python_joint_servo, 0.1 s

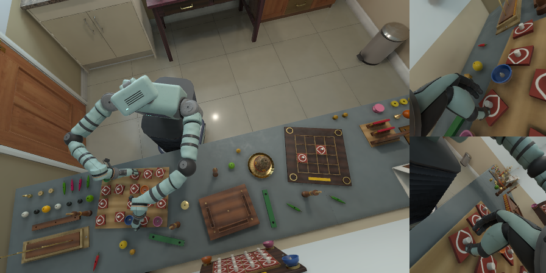R joints 80 59 -54 106 131 -82 -22, 488 -86 54, 0 0 -100, -26 97 0, 29, tips 12 19 105, 20 60 105, 5 60 105. L joints 108 36 -88 63 90 -60 62, 730 37 53, 0 0 -100, -97 26 0, 29, tips 13 -19 104, 20 -60 105, 5 -60 106. Torso joints 110. Base. Camera 590 444 1182, -33 -12 -94, -17 98 -7
right.servo_j([1.396, 1.021, -0.942, 1.856, 2.284, -1.432, -0.386])
right.gripper.move(0.029)
right.move_thumb(0.012, 0.019, 0.105)
right.move_index(0.020, 0.060, 0.105)
right.move_middle(0.005, 0.060, 0.105)
left.servo_j([1.891, 0.624, -1.529, 1.103, 1.572, -1.045, 1.077])
left.gripper.move(0.029)
left.move_thumb(0.013, -0.019, 0.104)
left.move_index(0.020, -0.060, 0.105)
left.move_middle(0.005, -0.060, 0.106)
torso.move(0.110)
base.move(0.000, 0.000, 0.000)

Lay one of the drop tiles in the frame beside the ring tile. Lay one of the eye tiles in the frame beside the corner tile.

right.servo_j([1.371, 1.010, -0.946, 1.845, 2.259, -1.421, -0.406])
right.gripper.move(0.018)
right.move_thumb(0.012, 0.027, 0.105)
right.move_index(0.020, 0.055, 0.105)
right.move_middle(0.005, 0.055, 0.105)
left.servo_j([1.871, 0.620, -1.533, 1.102, 1.548, -1.025, 1.080])
left.gripper.move(0.021)
left.move_thumb(0.013, -0.024, 0.104)
left.move_index(0.020, -0.056, 0.105)
left.move_middle(0.005, -0.054, 0.105)
base.move(0.000, 0.000, -0.001)
